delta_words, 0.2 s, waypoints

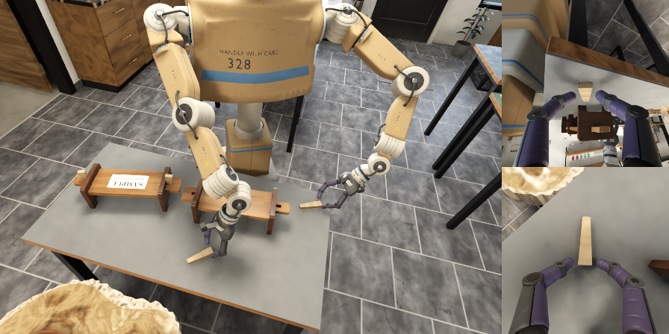R -84 844 426, -36 91 -19, -48 0 87, 34, tips 0 -26 146, 0 25 146. L 311 843 625, -66 74 -13, 20 0 -98, 30, tips 0 24 145, 0 -22 146. Base. Camera 872, 4 73 68, 100 -5 0

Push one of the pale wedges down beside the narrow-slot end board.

R down 10 tipaway 0 close 1t500501500i500499500 L down 10 near 1 tipaway 0 open 4t500502501i500498502 B500500500
